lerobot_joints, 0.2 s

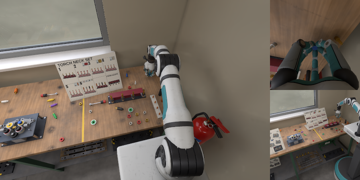R joints 11 69 52 0 58 115, 760 -139 887, 1 0 -100, -59 -81 0, 14, tips 0 -16 147, 15 -4 146, 9 12 147, -9 13 147, -15 -5 146. Torso joints 764. Base. Camera 17 169 1702, 59 -14 -80, -23 -97 0
{"j1.pos": 11.3, "j2.pos": 69.5, "j3.pos": 52.0, "j4.pos": 0.2, "j5.pos": 58.1, "j6.pos": 114.7, "grip.pos": 9, "thumb_x.pos": 0.0, "thumb_y.pos": -15.5, "thumb_z.pos": 146.9, "index_x.pos": 14.8, "index_y.pos": -4.4, "index_z.pos": 146.3, "middle_x.pos": 8.6, "middle_y.pos": 12.0, "middle_z.pos": 146.8, "ring_x.pos": -8.8, "ring_y.pos": 12.5, "ring_z.pos": 146.5, "little_x.pos": -14.9, "little_y.pos": -5.0, "little_z.pos": 146.1, "t1.pos": 764.1, "forward.pos": 0.0, "left.pos": 0.0, "turn_left.pos": 0.0}

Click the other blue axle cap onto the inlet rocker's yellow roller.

{"j1.pos": 10.4, "j2.pos": 63.5, "j3.pos": 58.0, "j4.pos": 0.1, "j5.pos": 58.1, "j6.pos": 115.1, "grip.pos": 0, "thumb_x.pos": 0.0, "thumb_y.pos": -6.7, "thumb_z.pos": 142.2, "index_x.pos": 3.9, "index_y.pos": -1.2, "index_z.pos": 140.0, "middle_x.pos": 1.4, "middle_y.pos": 1.8, "middle_z.pos": 139.7, "ring_x.pos": -2.6, "ring_y.pos": 3.4, "ring_z.pos": 139.9, "little_x.pos": -5.3, "little_y.pos": -2.0, "little_z.pos": 140.6, "t1.pos": 764.0, "forward.pos": 0.0, "left.pos": 0.1, "turn_left.pos": 0.0}
